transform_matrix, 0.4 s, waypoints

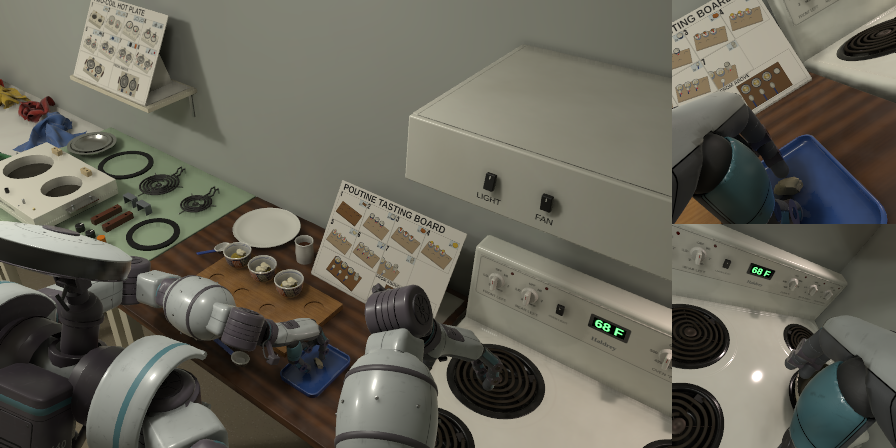R 341 -639 327, -1 0 -100, 63 -78 0, 119, tips 21 -14 152, 30 130 154, 6 130 155. L 531 -260 32, 16 -20 -97, -89 40 -23, 14, tips 21 -34 153, 23 -83 155, 9 -54 90. Camera -456 -780 1248, 74 34 -58, 41 -91 -1
right matrix: 0.778 0.628 -0.007 0.341 0.628 -0.778 -0.003 -0.639 -0.007 -0.002 -1.000 0.327; gripper: 0.119; thumb: 0.021 -0.014 0.152; index: 0.030 0.130 0.154; middle: 0.006 0.130 0.155
left matrix: -0.433 -0.886 0.164 0.531 -0.895 0.400 -0.197 -0.260 0.109 -0.232 -0.967 0.032; gripper: 0.014; thumb: 0.021 -0.034 0.153; index: 0.023 -0.083 0.155; middle: 0.009 -0.054 0.090

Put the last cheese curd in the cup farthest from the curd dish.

left matrix: -0.525 -0.848 0.069 0.528 -0.844 0.509 -0.169 -0.260 0.108 -0.146 -0.983 0.080; gripper: 0.016; thumb: 0.021 -0.033 0.153; index: 0.023 -0.084 0.155; middle: 0.009 -0.054 0.092
